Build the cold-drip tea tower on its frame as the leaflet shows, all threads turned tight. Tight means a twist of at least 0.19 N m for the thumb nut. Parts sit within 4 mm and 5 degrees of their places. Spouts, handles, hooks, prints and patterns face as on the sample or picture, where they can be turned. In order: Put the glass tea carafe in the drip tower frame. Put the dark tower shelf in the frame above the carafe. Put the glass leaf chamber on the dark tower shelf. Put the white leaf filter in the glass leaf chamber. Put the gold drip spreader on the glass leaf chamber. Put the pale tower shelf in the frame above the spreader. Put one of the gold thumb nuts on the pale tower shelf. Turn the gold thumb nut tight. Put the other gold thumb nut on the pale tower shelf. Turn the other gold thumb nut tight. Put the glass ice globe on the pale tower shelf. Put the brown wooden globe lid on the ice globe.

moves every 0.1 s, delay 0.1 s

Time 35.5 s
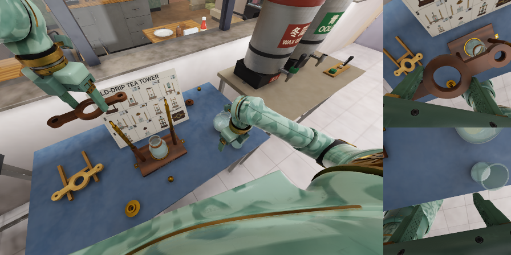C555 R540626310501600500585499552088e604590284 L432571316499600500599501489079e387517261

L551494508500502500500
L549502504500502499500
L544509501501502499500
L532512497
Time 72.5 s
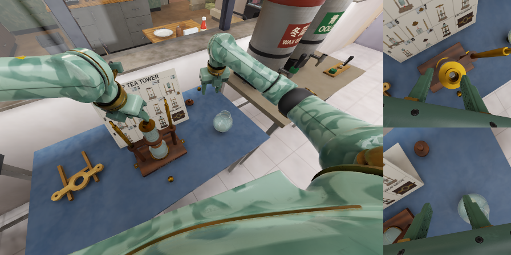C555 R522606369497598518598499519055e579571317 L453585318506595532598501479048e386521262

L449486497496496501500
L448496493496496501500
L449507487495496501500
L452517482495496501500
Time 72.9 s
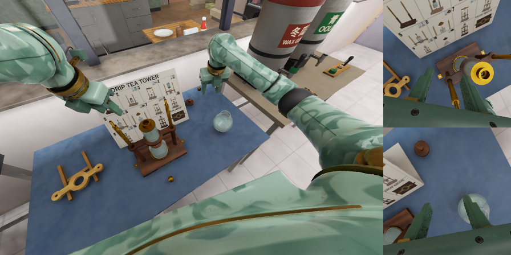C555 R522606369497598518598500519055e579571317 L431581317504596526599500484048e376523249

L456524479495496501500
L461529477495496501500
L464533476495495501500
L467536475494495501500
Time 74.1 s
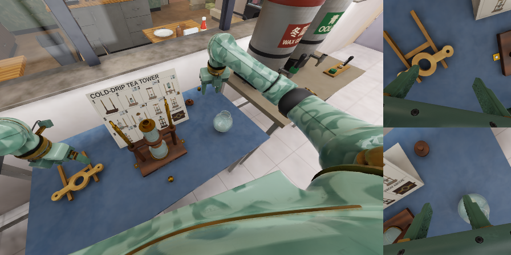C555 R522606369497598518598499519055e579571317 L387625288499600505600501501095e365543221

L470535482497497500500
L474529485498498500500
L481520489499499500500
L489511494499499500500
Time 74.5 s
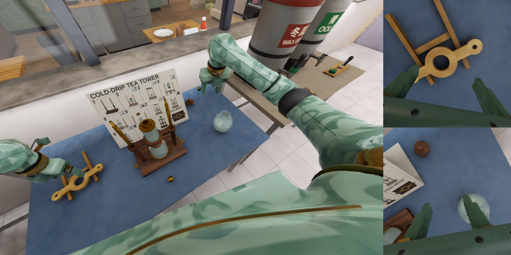C555 R522606369497598518598499519055e579571317 L376638282500600501600500505095e366546220

hold
L499500500
hold
hold
hold
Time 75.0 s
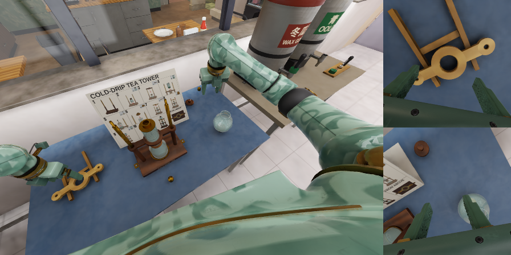C555 R522606369497598518598499519055e579571317 L373641281500600500600500506095e366547220

hold
L501499500
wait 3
L501505501
L502512502
L502519502
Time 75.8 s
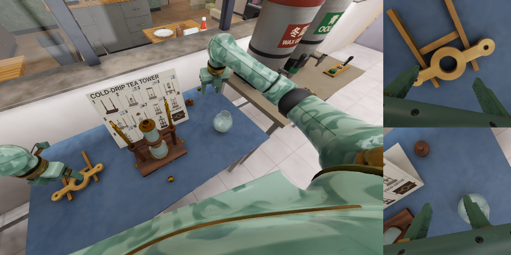C555 R522606369497598518598499519055e579571317 L374644281500600500600500506095e366548221

L500522501
L500523500
L500521500
L500516500
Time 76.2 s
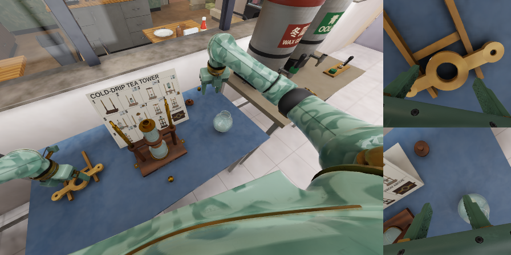C555 R522606369497598518598499519055e579571317 L374652282500600500600500506095e367551224

L500510500
L500505499
L500502499
L500501500
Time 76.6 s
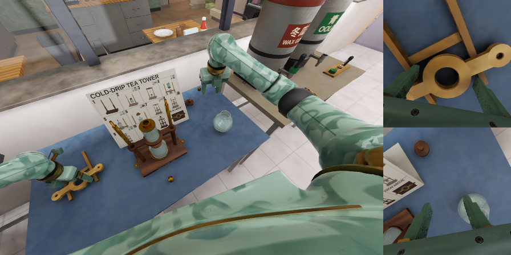C555 R522606369497598518598499519055e579571317 L374656281500600500600500506095e368554226

hold
hold
L500499499500501500460
L500499499500501500460
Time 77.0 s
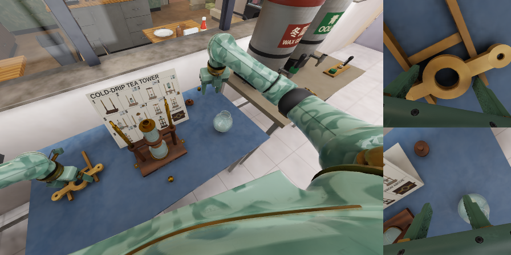C555 R522606369497598518598499519055e579571317 L374657282500600500600500506095e368554226

L500500500500500500460
L501500500500500500490
L501500500500500500490
L500500500500500500490
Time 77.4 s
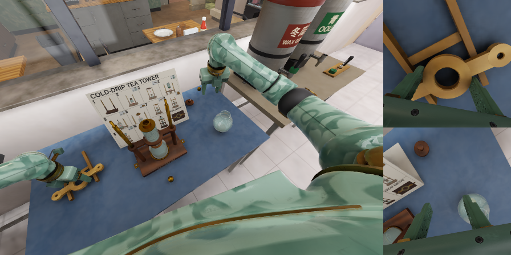C555 R522606369497598518598499519055e579571317 L374657282500600500600500505079e368554226

hold
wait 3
L500493499
L501484500
L502474502
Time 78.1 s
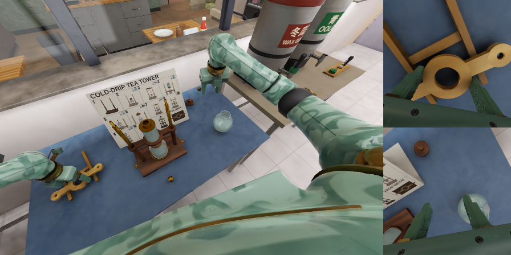C555 R522606369497598518598499519055e579571317 L374655281500600500600500505079e368554226

L505466505
L510458510e497482497
L515453515500500500500e498481502
L519452518e499481505
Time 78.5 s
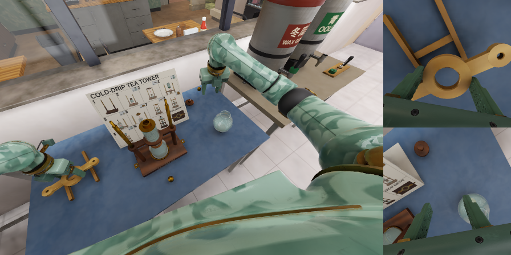C555 R522606369497598518598499519055e579571317 L377640285500600500600500505079e366548223

L522453519e500483509
L524454521500501500500e502483515
L526456522500502500500
L528457523500503500500
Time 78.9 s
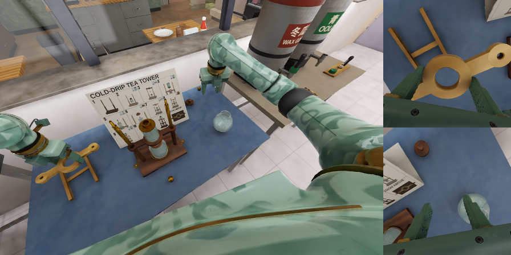C555 R522606369497598518598499519055e579571317 L387617294499600500600501504079e367538228

L529459522500503499500
L530459522500503499500
L531460522500504500500
L533461521500504500500
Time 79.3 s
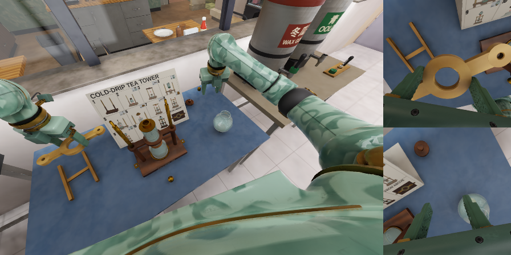C555 R522606369497598518598499519055e579571317 L398602302500600500600500500079e369533235

L534462521500503500500
L535462520500503500500
L537463519500504500500
L539465517500504500500
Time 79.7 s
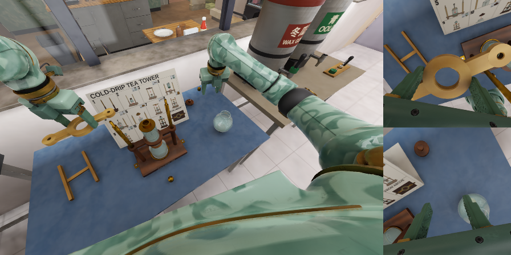C555 R522606369497598518598499519055e579571317 L415584312499600500600501494079e377521250

L541467516500503499500
L544469514500503499500
L546473511500503500500
L550479507501503500500
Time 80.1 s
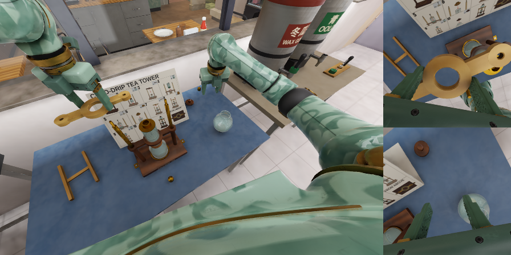C555 R522606369497598518598499519055e579571317 L431573317500600500599500490079e385514258

L552486504501503500500
L550497499500503500500
L546506496500502499500
L535510494500502499500
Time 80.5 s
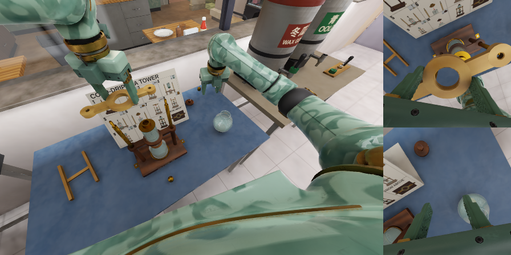C555 R522606369497598518598499519055e579571317 L452569318499600500599501486079e398508267

L522510495
L510506497
hold
hold
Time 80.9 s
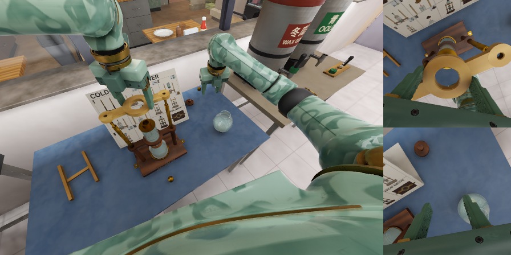C555 R522606369497598518598499519055e579571317 L460572317500600500599500485079e404509272

L500499499
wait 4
L499504498
L499508498
L499511499
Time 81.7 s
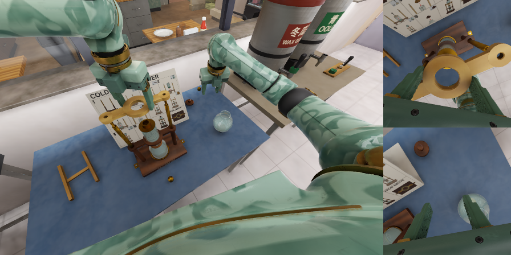C555 R522606369497598518598499519055e579571317 L460574316500600500599500484079e403509272

L500511499
L500512499
L500513499
L500512499
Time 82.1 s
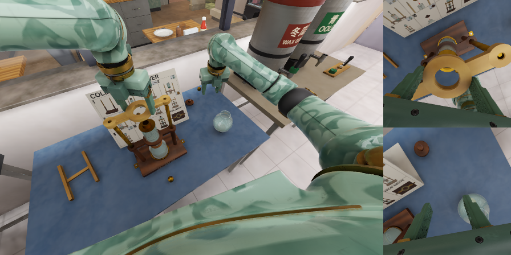C555 R522606369497598518598499519055e579571317 L460579317500600500599500485079e402513273

L500509499
hold
L500501499
hold
hold
L500499499500500500500
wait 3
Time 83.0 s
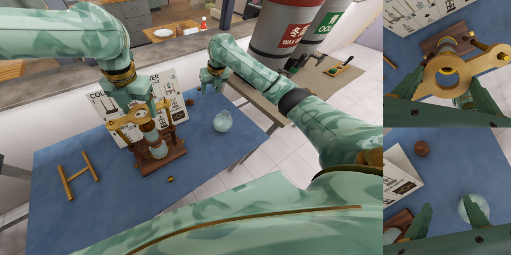C555 R522606369497598518598499519055e579571317 L460582316500600500599500485079e402514273

L500500499500500500515
hold
hold
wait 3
L500497500
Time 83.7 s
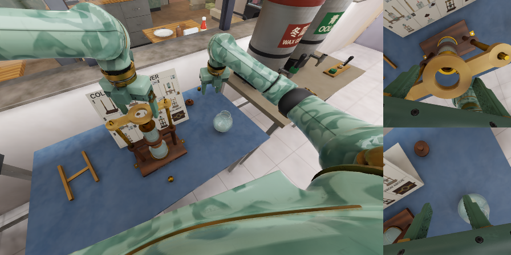C555 R522606369497598518598499519055e579571317 L460582316500600500599500485094e402514273

L500490500
L501483497
L503477492
L507478483
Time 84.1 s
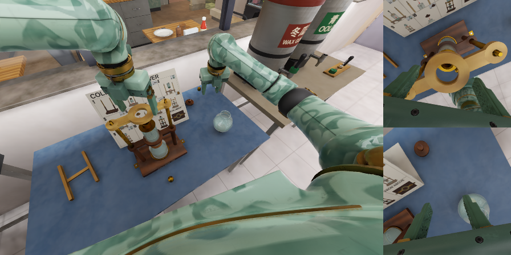C555 R522606369497598518598499519055e579571317 L460577316500600500599500485094e403512272

L513487472500499500500
L517501464500498500500
L520518462499497500500
L520532464499497500500
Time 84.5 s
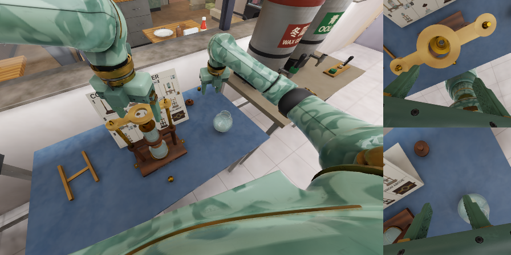C555 R522606369497598518598499519055e579571317 L466574304500600500599500487094e403506269

L518542470499497499500
L515547476500497499500
L513550481500497500500
L511552484500497500500
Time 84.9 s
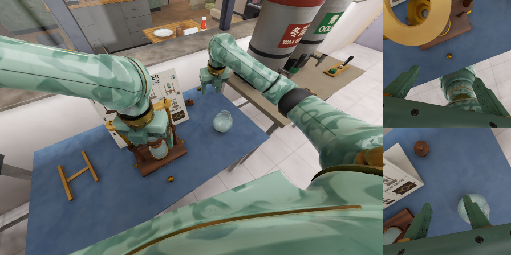C555 R522606369497598518598499519055e579571317 L473595291500600500600500492094e408513276

L509553487500497499500e510538516
L507553490500497499461
L505554492500497500500
L504554493501497500500
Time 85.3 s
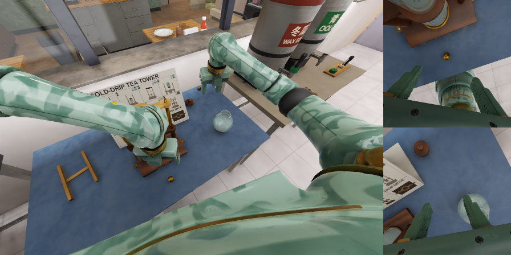C555 R522606369497598518598499519055e579570317 L477617286500600499600500497056e412529282

L503554493501497500500
L502554494500497500500
L501552495500498500500
L500546496501498499500
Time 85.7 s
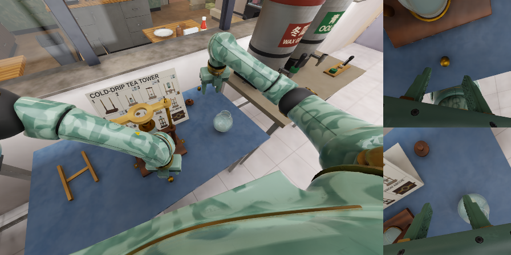C555 R522606369497598518598499519055e579570317 L478641284500600499600500501055e416547284

L499533497
L499520498500499500500
L500509499
hold
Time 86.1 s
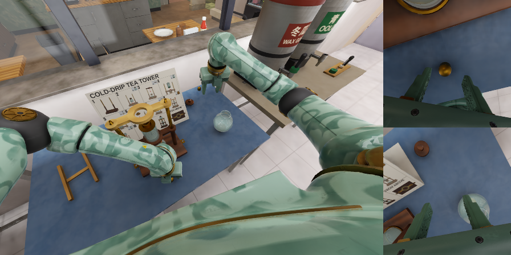C555 R522606369497598518598499519055e579571317 L478651283500600499600500502055e417554283

hold
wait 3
L500499501
hold
hold
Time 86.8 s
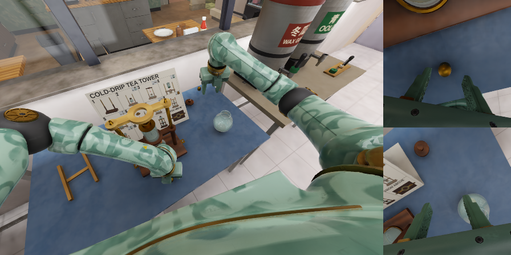C555 R522606369497598518598499519055e579571317 L478651283500600499600500502055e417555282

hold
L497499498501500500500
L496498497
L497502498
L499509499
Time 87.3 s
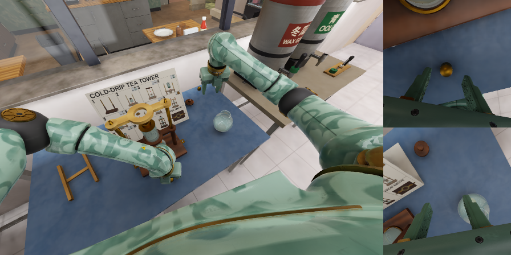C555 R522606369497598518598499519055e579571317 L477650283500600500600500502055e416555282

L500515499
L500517499
L500516499
L500512500
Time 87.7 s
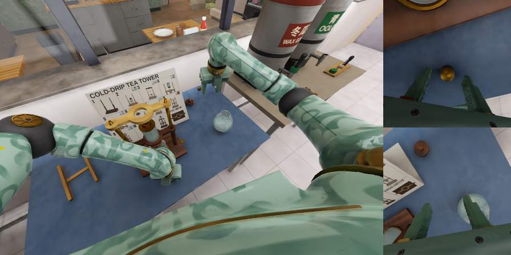C555 R522606369497598518598499519055e579571317 L476656282500600500600500502055e417559281

L500507500
hold
L500501499
L500500499500500500460
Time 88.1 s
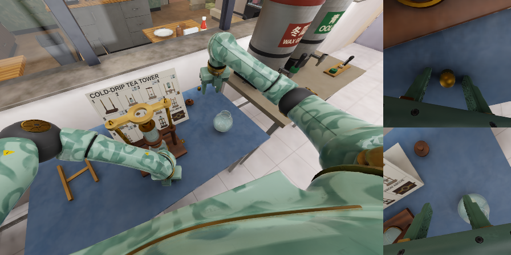C555 R522606369497598518598499519055e579571317 L476659283500600500600500502055e417561281

L500500500500500500460
L500500500500500500460
L500500500500500500474
hold
